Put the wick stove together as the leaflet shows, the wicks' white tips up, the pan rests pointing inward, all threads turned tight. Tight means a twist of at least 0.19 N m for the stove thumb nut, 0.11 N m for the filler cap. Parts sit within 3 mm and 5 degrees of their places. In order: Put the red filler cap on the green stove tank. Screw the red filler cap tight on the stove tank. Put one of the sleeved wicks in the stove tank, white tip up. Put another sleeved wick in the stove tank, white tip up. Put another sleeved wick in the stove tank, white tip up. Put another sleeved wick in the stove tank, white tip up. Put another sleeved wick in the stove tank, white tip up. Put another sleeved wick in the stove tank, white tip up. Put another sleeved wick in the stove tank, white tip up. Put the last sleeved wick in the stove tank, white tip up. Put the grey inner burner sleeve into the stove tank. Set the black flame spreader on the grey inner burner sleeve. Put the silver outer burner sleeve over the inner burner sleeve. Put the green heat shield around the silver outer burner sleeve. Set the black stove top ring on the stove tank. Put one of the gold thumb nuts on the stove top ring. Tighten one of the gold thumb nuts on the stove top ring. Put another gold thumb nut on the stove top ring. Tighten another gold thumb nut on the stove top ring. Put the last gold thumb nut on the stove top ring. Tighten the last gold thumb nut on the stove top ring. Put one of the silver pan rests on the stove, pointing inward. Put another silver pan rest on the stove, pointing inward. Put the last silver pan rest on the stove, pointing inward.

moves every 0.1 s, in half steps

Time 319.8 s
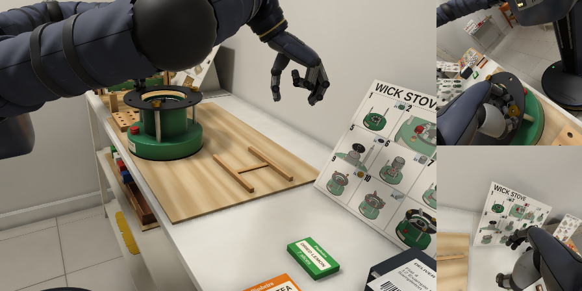C526 R544555425500600501599500488056t515511624i524582625m506582626r490540566l479539560e491512351 L444575509500600499483501599013t512467623i524435627m505443624r490457556l478458551e367529550

L491498498500510503500t499488496i498514495
L490498500500542503500t507496499i498513496
L492500501500566503500t509497500e558498487
L493500502500548503500t509495499i498514496
L492500504500518503500t508490498i498517495
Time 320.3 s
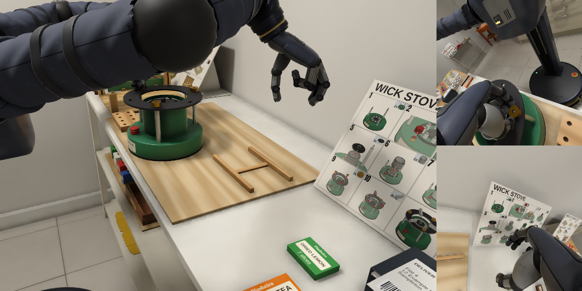C526 R544555424500600501599500488056t515511624i524582625m506582626r490540566l479539560e491513351 L444574508499600499515501599011t509466622i523436626m506443624r490457556l478458551e376529548

Lt506488497i498518494
Li498516494m499504498
Lt504491498i499510497m500503499
L491500505t501498499i500503499m500501500
Lt500501500i500499500m501497501
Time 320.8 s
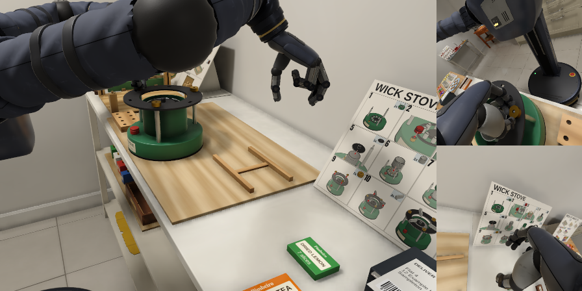C526 R544555424500600501599500488056t515511624i524582625m506582626r490540566l479539560e491513351 L444574508499600499518502598012t510467623i524435627m506444623r490457556l478458551e376529548

L491498505t501503500i500498500m500496500
L491492505t501504500i500498500m500495500
L492480504t501505500i500497499m500494500
L496470505502494501500t502505501i500496499m501492501r500502503l500500503
L504472518502474501500t503504501i500498499m501492501r500502506l501502505
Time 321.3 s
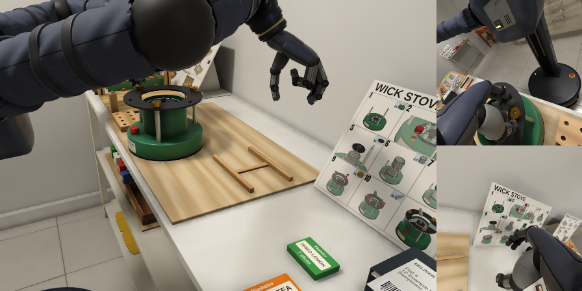C526 R543555425500600501599500488056t515511624i524582625m506582626r490540566l479539560e491513351 L443570509499600499517501599025t511472623i524430626m506435624r490458557l478458552e376528548

L511484531500456500500t503503501i500500499m500496501r500501504l501503504
L514496537500446500500i500502500r500500502l500502504e458494508
L515502540500444500500t502501500r500500502l500501503
L515502540501444498500t501500500
L514506537501444498500r500500502l501500502
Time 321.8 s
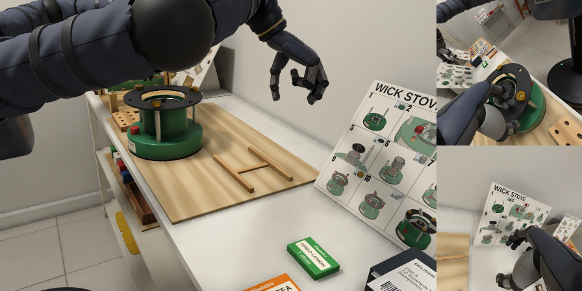C526 R543555425500600501599500488056t515511624i524582625m506582626r490540566l479539560e491513351 L447569520499600499464501593029t515475624i524431626m506431625r490459563l478461558e365527550

L514506534501448498500r500500502
L512506530501458498500r500500502
L506504518501476498500r500500502e482494501
hold
hold
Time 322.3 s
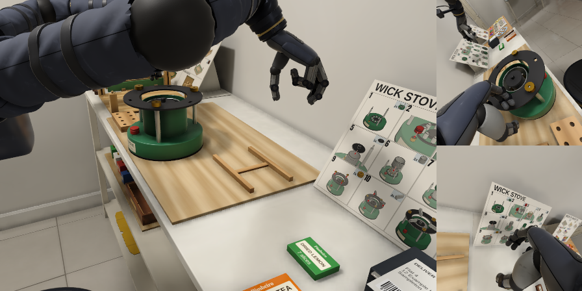C526 R543555425500600501599500488056t515511624i524582625m506582626r490540566l479539560e491513351 L449570525500600500441500581029t515475624i524431626m506431625r490459566l479461560e359527551

hold
L506508512500482500500t500496500i500505499m500505500
L510516526500462500500
L513528535500450500500t500501500i500501500m500499500
L515538540500442500500t501494499i500503500m500502499r500500499l500500499
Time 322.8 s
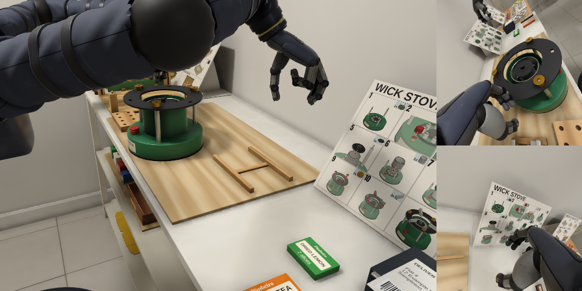C526 R543555425500600501599500488056t515511624i524582625m506582626r490540566l479539560e491513351 L452575531500600500420500560024t515473624i524435625m506434625r490459566l479461560e356528551

L515542542500440500500t500499500i500501500m500501500r500500501l500499500e477498500
L516544541501440498500t501493499i500503499m500505499r500500499l500500499
L518546542501440498500t500501501i500499501m500500501r500500501l500500501
L516548541500440500500t500494498i500503499m500502499r500500499l500500499
L518550542500440500500t500503501i500499501m500499501r500500501l500500501
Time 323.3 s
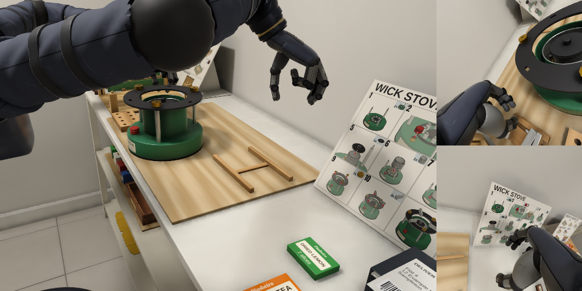C526 R543555425500600501599500488056t515511624i524582625m506582626r490540566l479539560e491513351 L456588542500600499400500506014t515466623i524438625m506437624r490459565l478461559e353528551

L518552542501440498500i500499500
L516554541503440500500
L518556539503440500500i500499500e534504499
L516558535501448498500
L512556527501462498500
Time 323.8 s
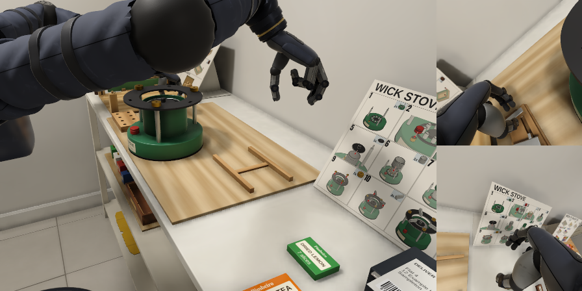C526 R543555425500600501599500488056t515511624i524582625m506582626r490540566l479539560e491513351 L461603553501600499410500456020t515471625i524436625m506436626r490459566l478461560e360530551

L504550514502478501500
L502536504
L500520500
hold
hold
hold
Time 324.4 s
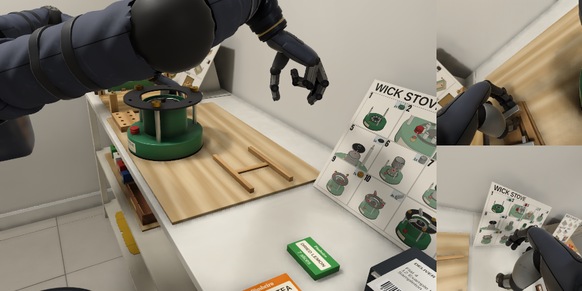C526 R543555425500600501599500488056t515511624i524582625m506582626r490540566l479539560e491513351 L461610554500600500413500450020t515471625i524436625m506436626r490459566l478461560e364534551

L500498500500496500500t500494500i500505500m500506500
L501498498500494500500
L501498498500496500500t500494500i500505500m500506500
Lt500495500i500505500m500506500
Lt500500499i500506500m500501499
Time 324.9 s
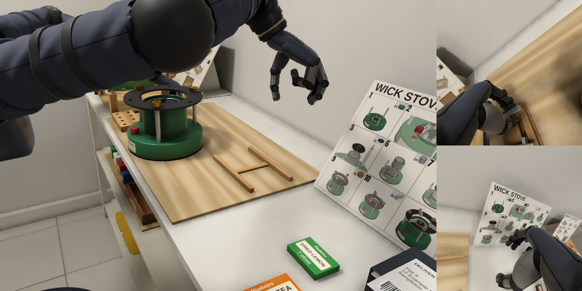C526 R543555425500600501599500488056t515511624i524582625m506582626r490540566l479539560e491513351 L461609554500600500415500448009t515466625i524442626m507442627r490459566l478461560e364534551

Lt500495498i500502499m500503498l501500499
Lt501488496i499503498m500505497r500500498l501500498
Lt502483495i499504498m499507497r500500497l501500497
Lt501484495i498506498r500500497
L500496500m499508496r500500497l500500497
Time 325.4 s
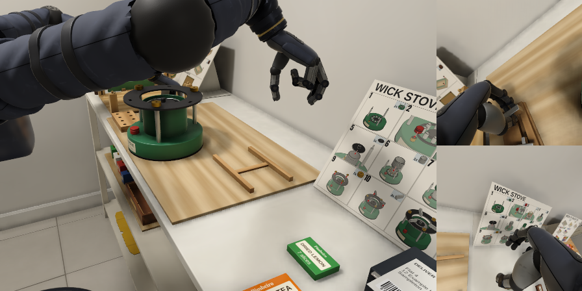C526 R543555425500600501599500488056t515511624i524582625m506582626r490540566l479539560e491513351 L461610554500600500415500448007t515464624i524442626m506442626r490460563l479461557e364534551

L500478500r500500497
L500456497i499507497r500500497l500500498
L501430493500498500500m500507497r500500497l501499498e491466498
L503412487
L507404475500496500500r500499497l500499498
